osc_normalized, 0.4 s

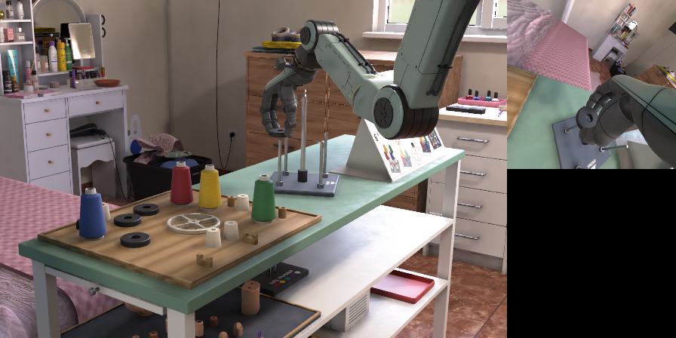R 609 -275 162, 2 -1 -100, 91 -41 2, 49, tips 19 21 149, 31 88 150, 8 89 150, -14 52 67. Base. Camera -245 1083 464, 55 -80 -25, -82 -57 1

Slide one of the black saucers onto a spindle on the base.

[0.002, 0.002, -0.097, -0.008, 0.012, 0.000, 0.42, 0.000, 0.000, 0.000, 0.000, 0.000, 0.000, 0.000, 0.000, 0.000, 0.000, 0.000, 0.000, 0.000, 0.000, 0.000]
